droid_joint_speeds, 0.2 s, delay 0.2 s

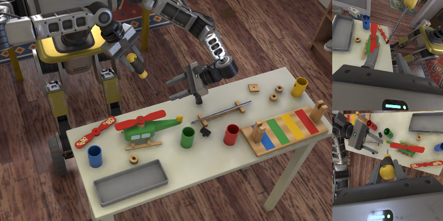R joints 119 9 -91 107 -81 62 78, 348 128 326, 25 43 -87, 44 -85 -30, 33. L joints 33 54 -20 90 -61 102 -69, 393 248 197, -23 -81 -54, -97 19 13, 50. Torso joints 403. Base. Camera 1232 -174 1308, -55 27 -79, 36 93 7

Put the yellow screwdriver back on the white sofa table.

[-0.16, 0.25, -0.01, 0.42, -0.48, -0.42, -0.18, 0.79, -0.15, 0.02, 0.15, 0.14, 0.52, 0.00, 0.24, 0.55, 0.000, 0.000, 0.000, 0.00]
